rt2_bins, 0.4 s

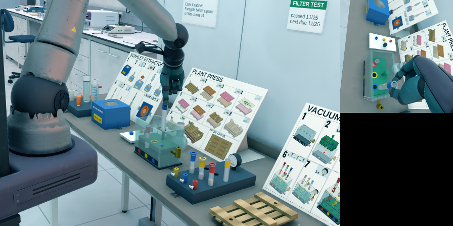R 565 83 1003, -11 -9 -99, 75 65 -14, 4, tips 15 33 124, 16 59 125, 7 45 63, -10 43 56, -22 42 50. Base. Camera -375 -707 1340, 74 61 -29, 65 -76 7

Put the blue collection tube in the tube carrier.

0 127 128 109 128 128 128 255 128 128 128 128 128 128 128 128 128 128 128 128 128 128 128 128 128 128
